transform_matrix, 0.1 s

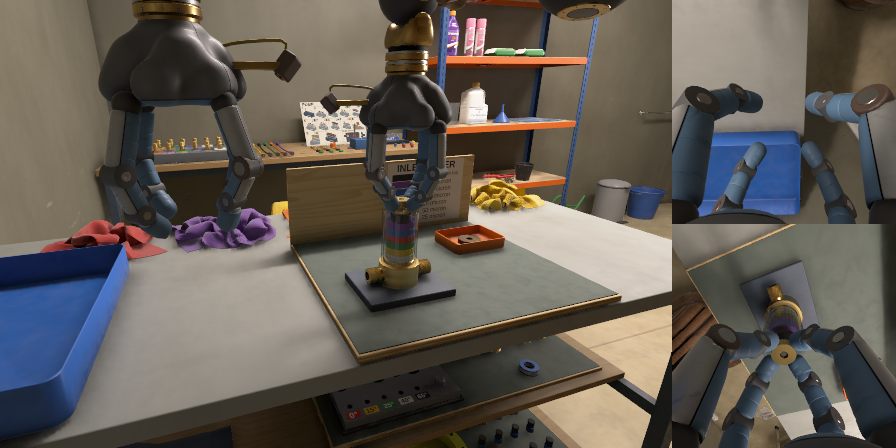R 645 43 171, 0 0 -100, 20 -98 0, 23, tips 0 -22 179, 21 0 179, 0 21 179, -21 -1 179. L 622 357 213, 0 0 -100, -87 -49 0, 70, tips 0 45 179, 45 0 179, 0 -45 178, -44 0 179. Camera 202 439 331, 80 -50 -33, -53 -85 -2
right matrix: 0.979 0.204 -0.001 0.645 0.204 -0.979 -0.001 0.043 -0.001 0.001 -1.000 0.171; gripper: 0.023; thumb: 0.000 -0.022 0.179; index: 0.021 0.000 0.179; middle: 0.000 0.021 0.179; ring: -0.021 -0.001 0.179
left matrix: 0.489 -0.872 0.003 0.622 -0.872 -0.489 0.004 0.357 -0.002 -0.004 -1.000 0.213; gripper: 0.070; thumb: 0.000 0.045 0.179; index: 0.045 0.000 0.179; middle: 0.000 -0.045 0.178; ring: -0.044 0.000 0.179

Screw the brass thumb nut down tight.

right matrix: 0.976 0.219 0.002 0.646 0.219 -0.976 0.003 0.043 0.002 -0.002 -1.000 0.171; gripper: 0.008; thumb: 0.000 -0.015 0.176; index: 0.013 0.000 0.174; middle: 0.001 0.011 0.174; ring: -0.013 0.000 0.174
left matrix: 0.489 -0.872 0.002 0.622 -0.872 -0.489 0.005 0.357 -0.003 -0.004 -1.000 0.213; thumb: 0.000 0.044 0.179; index: 0.044 0.000 0.179
